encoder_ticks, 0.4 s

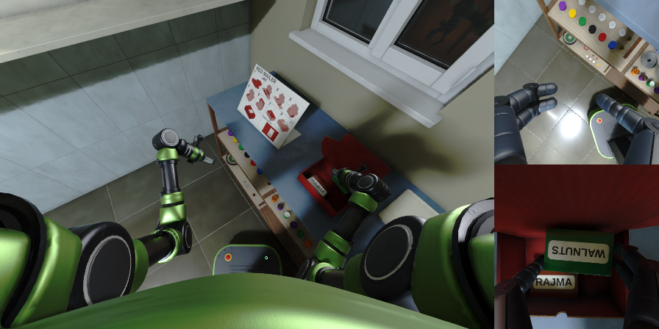R joints 38 -10 120 34 -78 99, 439 -439 112, 25 -32 -91, -80 -61 0, 90, tips 0 -52 145, 12 56 147, -12 53 147. L joints 11 8 105 45 -112 66, 550 217 131, 36 -9 -93, -38 -92 -6, 52, tips 0 36 133, 12 -34 134, -12 -34 134. Torso joints 667. Base. Camera 100 1 856, 50 0 -87, 1 -100 0
2476,1938,3411,2430,1157,3173,90,0,-52,145,12,56,147,-12,53,147,2175,2144,3238,2563,770,2797,52,0,36,133,12,-34,134,-12,-34,134,667,0,0,2048

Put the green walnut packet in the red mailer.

2487,1931,3283,2481,1229,3041,75,0,-31,144,12,37,147,-12,38,148,2175,2143,3239,2563,770,2797,52,0,35,133,12,-35,134,-12,-34,134,667,0,0,2048
